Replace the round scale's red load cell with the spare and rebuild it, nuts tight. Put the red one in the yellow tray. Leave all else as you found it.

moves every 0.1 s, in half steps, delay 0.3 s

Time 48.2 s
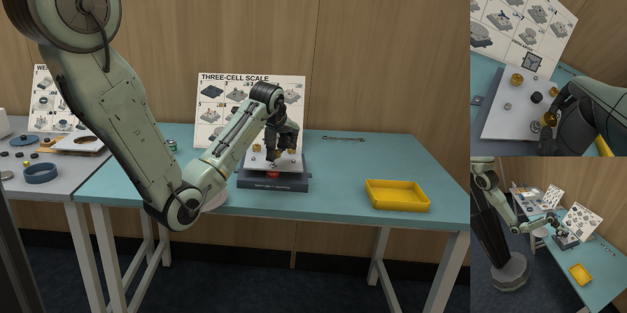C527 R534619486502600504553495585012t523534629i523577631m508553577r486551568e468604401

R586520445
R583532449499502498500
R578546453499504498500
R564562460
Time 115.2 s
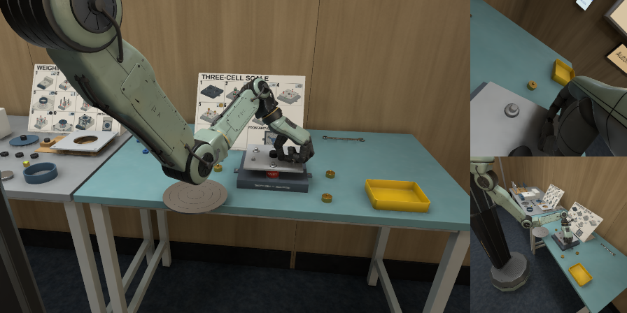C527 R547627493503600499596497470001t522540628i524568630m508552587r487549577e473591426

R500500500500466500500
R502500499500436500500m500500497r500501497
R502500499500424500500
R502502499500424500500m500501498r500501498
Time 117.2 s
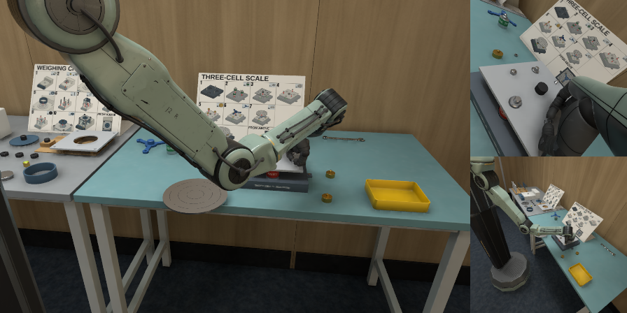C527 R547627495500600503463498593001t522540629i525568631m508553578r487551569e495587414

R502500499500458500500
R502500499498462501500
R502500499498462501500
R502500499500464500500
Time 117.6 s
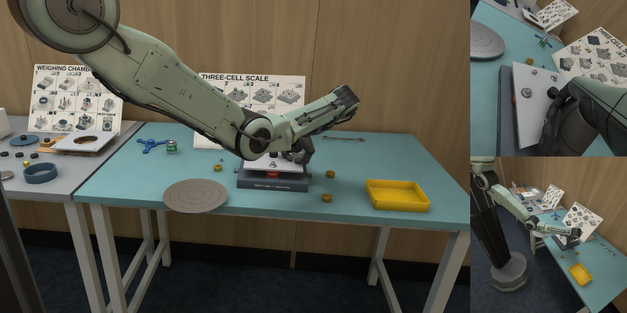C527 R547627495499600502427498569001t522540629i525568631m508553578r487551569e505573423

R502494499500480500500
R502490499
R502486499500500500500
R502486499
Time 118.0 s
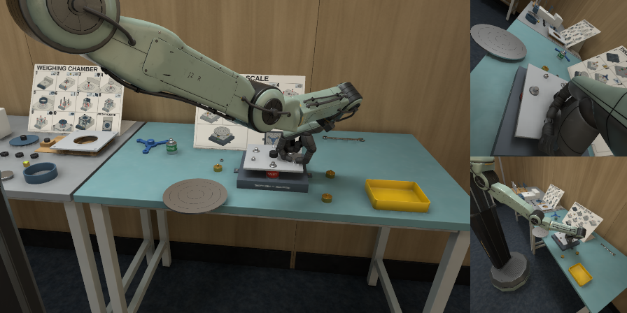C527 R546627495498600501413497549001t522540629i525568631m508553578r487551569e511560430

R502486499
R500488500
hold
hold
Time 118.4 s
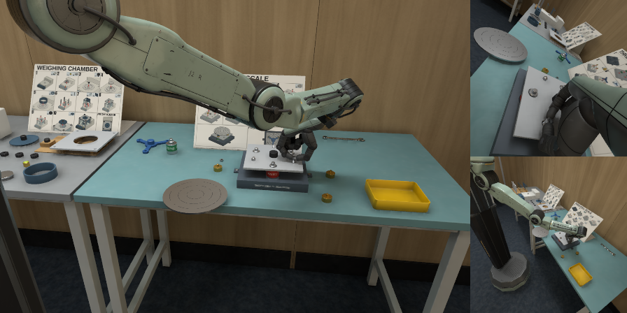C527 R547624495498600501411498546001t522540629i525568631m508553578r487551569e512559430

hold
R504498499500502500500
R515488494500516500500
R530480488500532500500
R540484482500544500500
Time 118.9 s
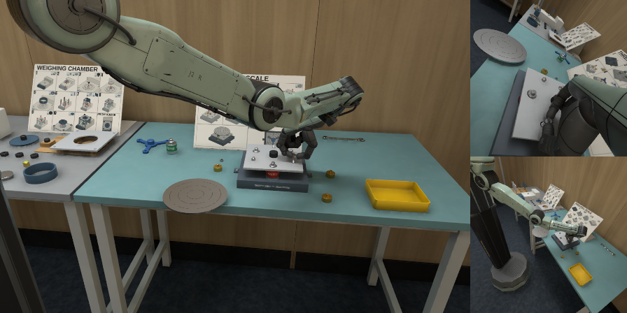C527 R547623495498600501412498547001t522540629i525568631m508553578r487551569e512559430

R544492481500550500500
R544498481500552500500
R541500484499554498500
R537500486499554498500
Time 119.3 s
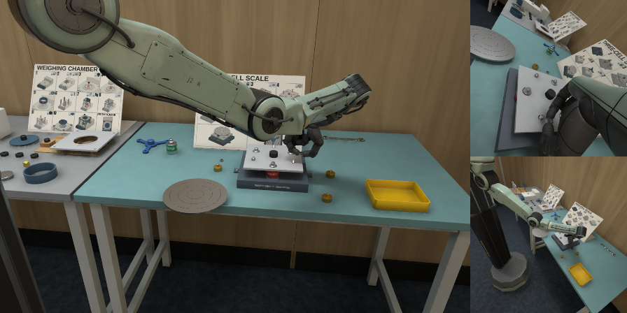C527 R551620494498600501420498561001t522540629i525568631m508553578r487551569e512565425

R537502486499552498500
R537504486500552500500t502503499i500497498
R535508486500554500500
R534512487499554498500
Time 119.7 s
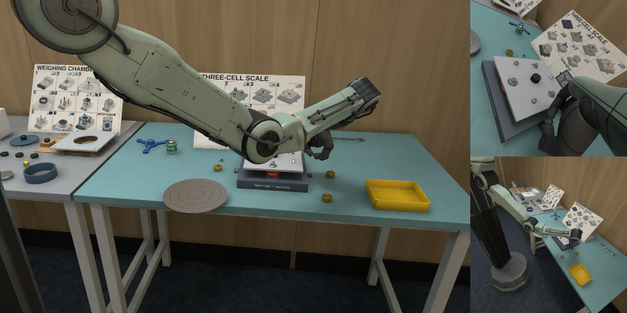C527 R562620489499600501456499590001t522540629i525568631m508553578r487551569e509574417

R530518488499552498500
R528524489499552498500
R526528490499552498500
R521534492499552498500
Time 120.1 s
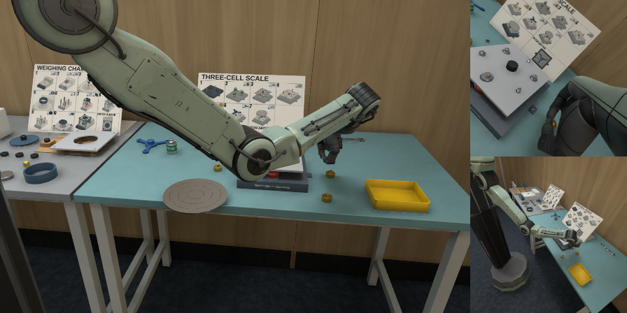C527 R570621486499600501496499600001t523540629i524568630m508553578r487551569e505581411

R517538494499554498500
R513544495499554498500
R509548496497552497500
R504552499497548499500
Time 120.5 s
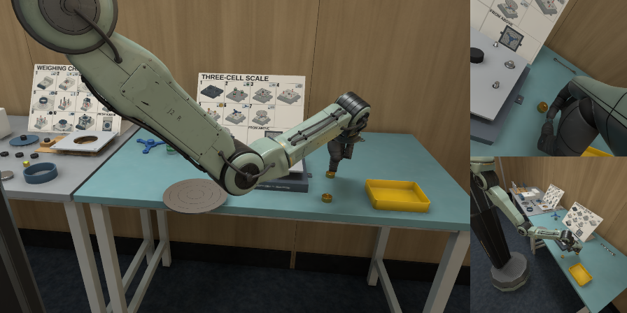C527 R576627484499600501535499593001t523540629i524568630m508553578r487551569e499587408

R502550499499542498500
R500540500499526498500
R500526500499510498500t500502499
R500514500t500501500i500499500
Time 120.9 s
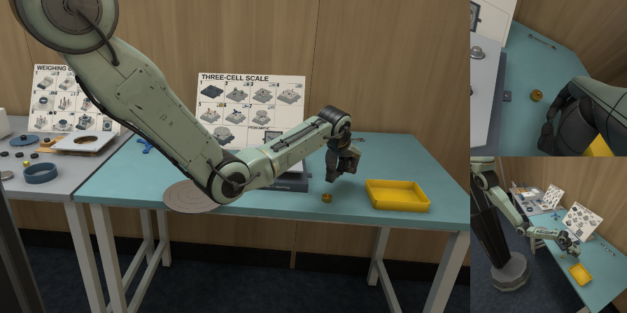C527 R578636483499600500566500575001t523540629i524568630m508553578r487551569e492591408

Rt500499500i500501500
hold
R498500501t500499500i500501500
Rt500499500i500501500
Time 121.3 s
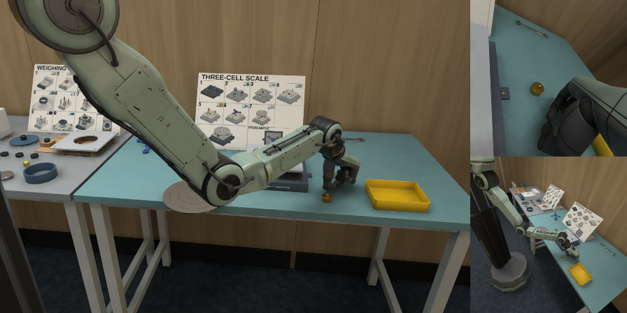C527 R579643482500600501578500563002t523540629i524568630m508553578r487551569e489593408

Rt500497500i499503500
Rt500495499i499508499m500499503r500499503
Rt500497500i499506500m500499507r500499506
Rt500499500m500499508r500498507
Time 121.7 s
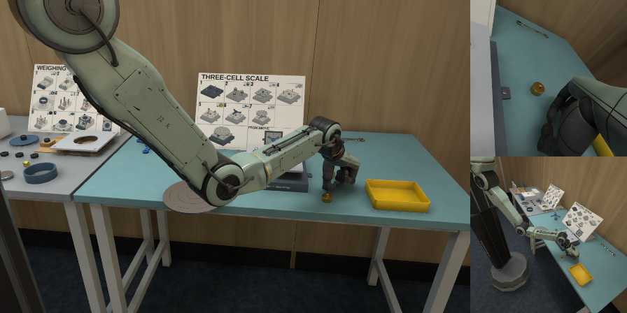C527 R578644482500600500577500563004t523538629i524569631m508553578r487551569e489593408

Rt500502500m500500507r500499506
Rm499500505r500499505
hold
hold
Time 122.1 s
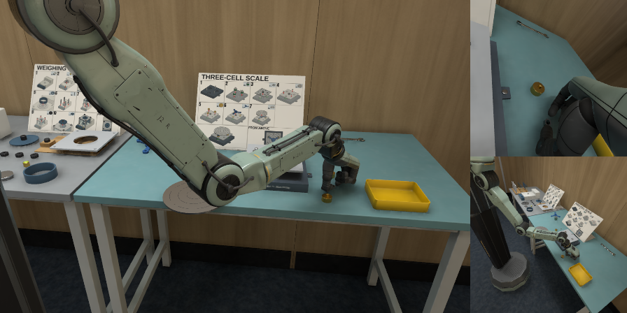C527 R578644483500600500577500563010t523535629i523576630m508552583r487549573e489593408

R500492500i500499500
R500480500500502500500t500502499i501497499m500501499r500500499
R500458500500506500500t500503499i501496498m501500496r500500496
R494438502500512500500t499500500i500499500m500501501r500500501
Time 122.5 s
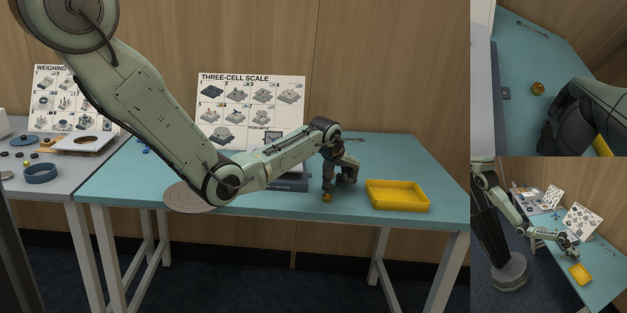C527 R578643483500600500577500563008t523536629i523576631m508552589r487548579e489593408

R480422503498520501500t499500501m500500502r500500502
R462420506498526501500
R436436512498528501500i500501500
R414458516498530501500
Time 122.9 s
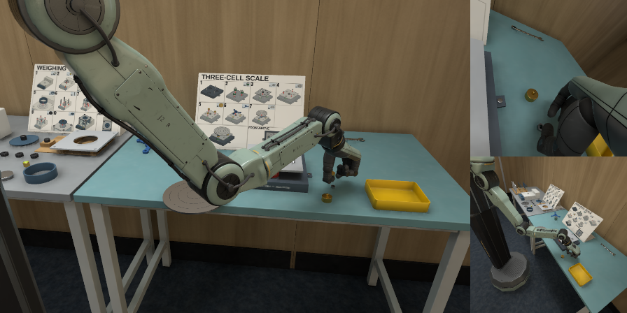C527 R578637483500600501579499561005t523538628i524573630m508552587r487548577e489593409

R404480518498534501500
R400496519498534501500
R398500520498534501500
R398502520498534501500
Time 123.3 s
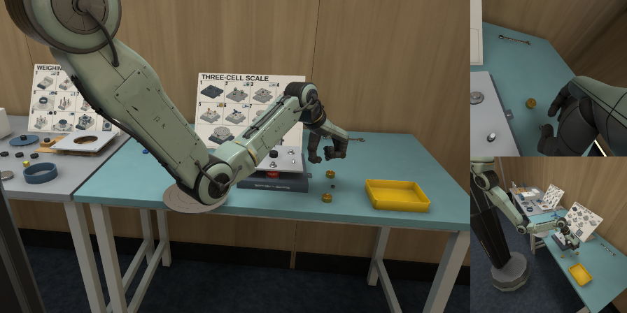C527 R565621485501600501591499541007t522538629i524575630m508552589r487548580e482595412

R398502520499532503500
R398502520499532503500
R402502518498528501500
R408502516498524501500
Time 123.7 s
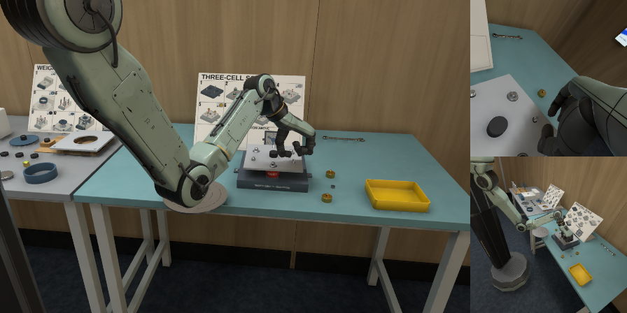C527 R543620489501600501599499516007t522538629i524575630m508552589r487548580e470598414

R426500514499516503500
R448500509499510503500
R474500504
R493502503
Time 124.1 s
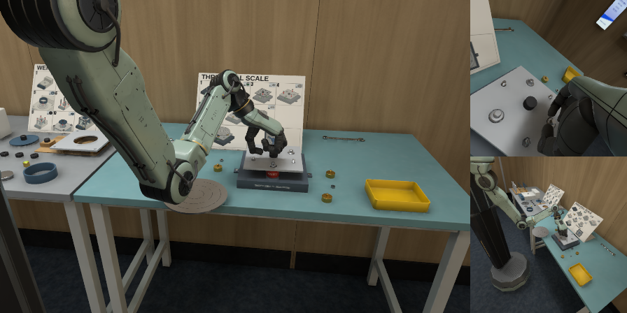C527 R522620493501600501600499494007t522538629i524575630m508552589r487548580e461599418

hold
R500500500
R500502500
R500514506
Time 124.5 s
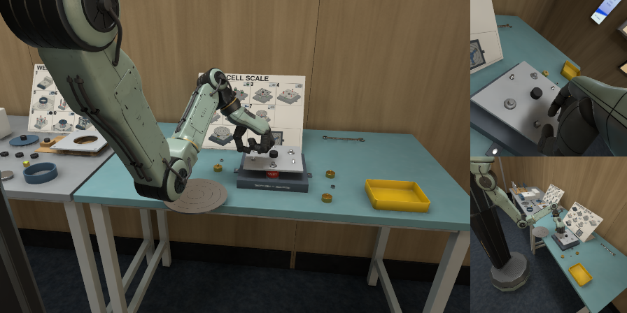C527 R514620495501600500599499490007t522538629i524575630m508552589r487548580e458599419

R501528513
R501532513
R499526503t500501500i500499500
R499514485500500500500t501502499i500498499r500500499
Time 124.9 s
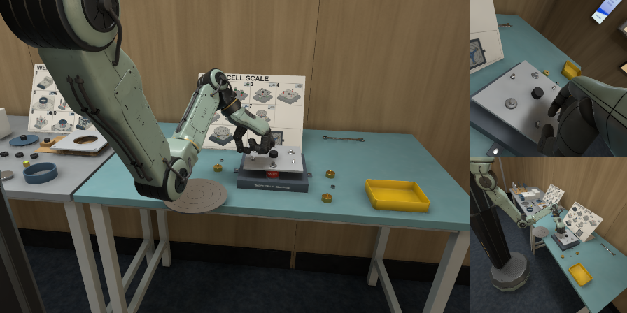C527 R515621495500600500599500490007t522538629i524575630m508552589r487548580e458599419

R497504475t500501500i500499500r500501500
R489500489r500501500
R482500509r500500501
R488500524
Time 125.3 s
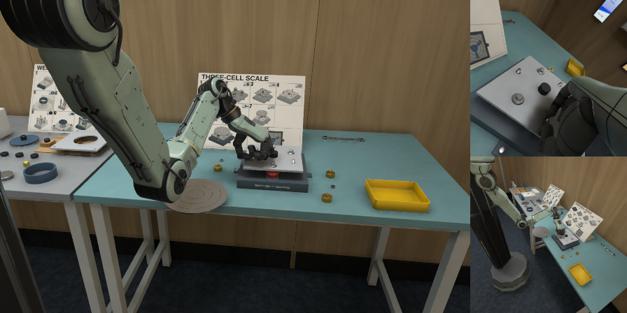C527 R514627496500600500600500490006t522538629i524575630m508552589r487548580e458599418

R499500530r500499500
R512502530
R520504518i500496499
R524500501
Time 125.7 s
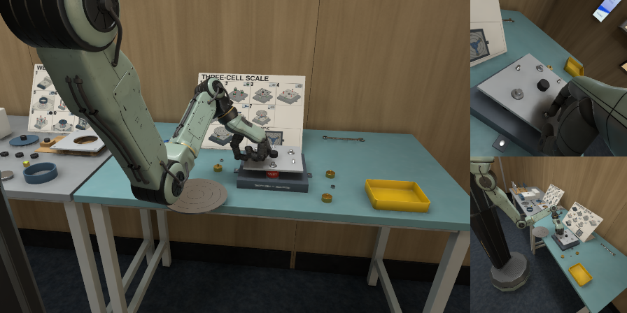C527 R512627496500600500599500489006t522539629i523577631m508552589r487549580e457599418

R524498484i500499500
R514498475
R503502469i500501500
R490504469t496504498
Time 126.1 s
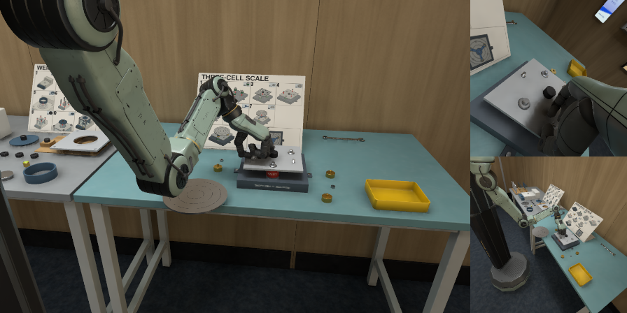C527 R516627500500600500599500490005t522539629i524574630m508552589r487548580e459597421

R483502477t496505498
R479500495t498504498
R475500514t500501500
R484500525t501499500
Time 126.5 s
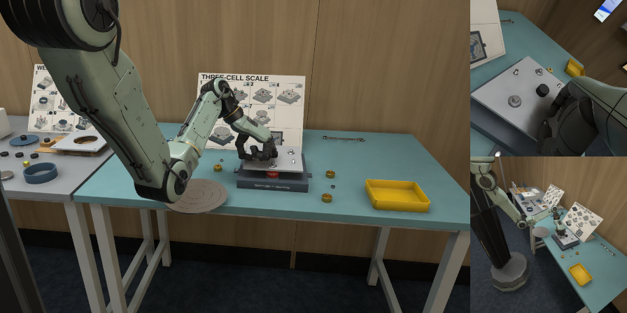C527 R516627496500600500600500490009t524535630i524574630m508552589r487548580e458599417

R498500529
R511500528i500497499
R520502518
R527500503
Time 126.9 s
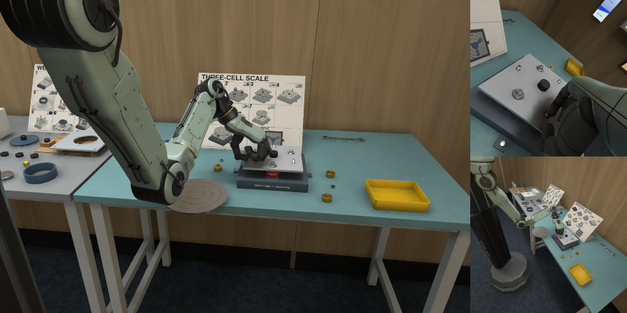C527 R512627496500600500599500489006t522539628i523577631m508552589r487548580e457599418

R525500486
R513498473
R502500467
R490502469t495504499
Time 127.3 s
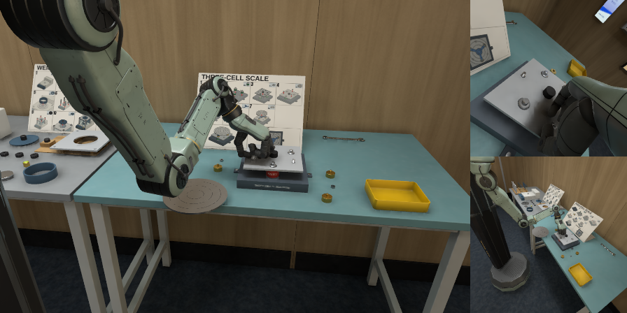C527 R515627500500600500599500490006t522538628i524574630m508552589r487548580e459597421

R482502477t495506498
R477502496
R476500516t500501500
R485500527t501499500
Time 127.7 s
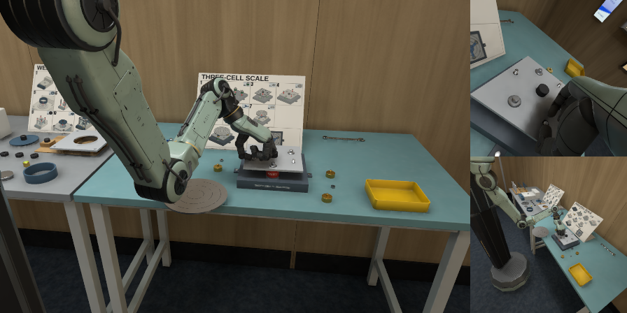C527 R516627496500600500600500490009t524535630i524574630m508552589r487548580e458599417

R498500529
R510500526
R520502518
R525500503i500498500
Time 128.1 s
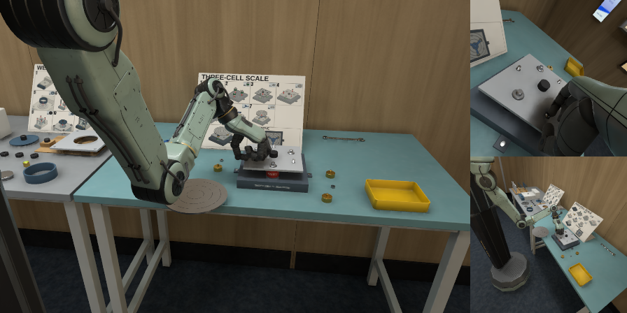C527 R512627496500600500599500489006t522540628i523577631m508552589r487548580e457599418

R524500484
R515500473
R502500467i500501500
R490502468t495504499i500501500
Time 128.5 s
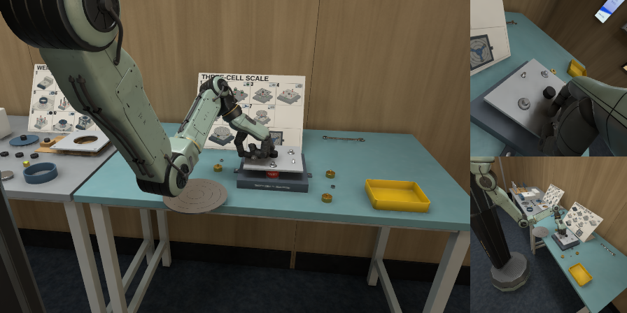C527 R516627500500600500599500490005t522539628i524574630m508552589r487548580e459597421

R483502477t494505499
R479502495t497504499
R476500516t500501500i500499500
R485500527t501499500
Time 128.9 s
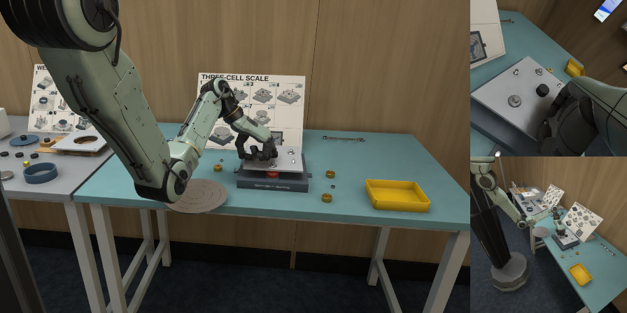C527 R516627496500600500600500490009t525535630i524574631m508552589r487548580e458600417

R498500529
R510502526t501499500
R520502518
R523500504i500498499
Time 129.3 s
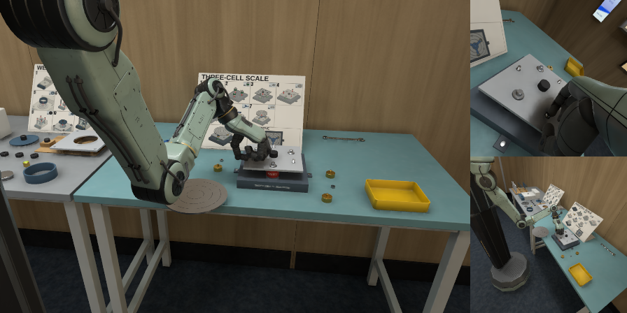C527 R512627496500600500599500489006t521540629i523577631m508552589r487548580e457599418

R525500486
R515500473i500500499
R502500467i500501500
R490502469t496504499
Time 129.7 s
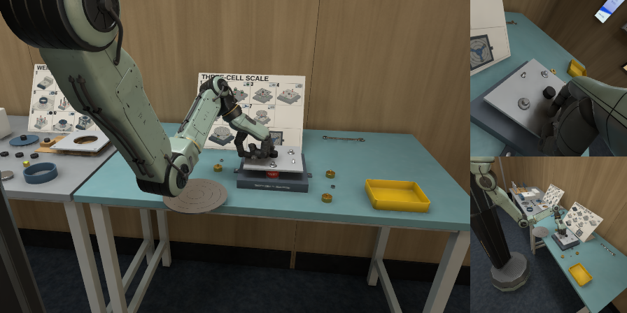C527 R516627500500600500599500490005t522539629i524574631m508552589r487548580e459597421

R483502479
R477502496t498504499
R475500514t500500499
R484500525t501499500
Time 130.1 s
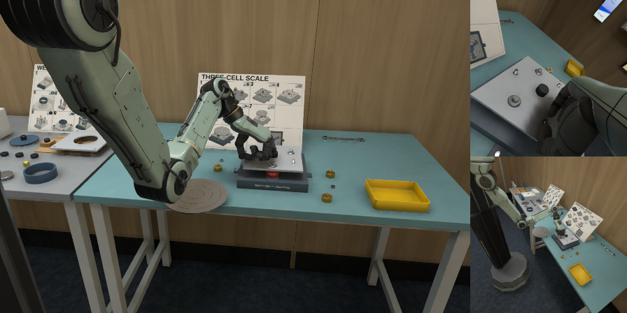C527 R516627495500600500600500490008t523537629i524574630m508552589r487548580e458600417

R499500530
R513500527i500497499
R522502517i501495499
R524500501i500497500
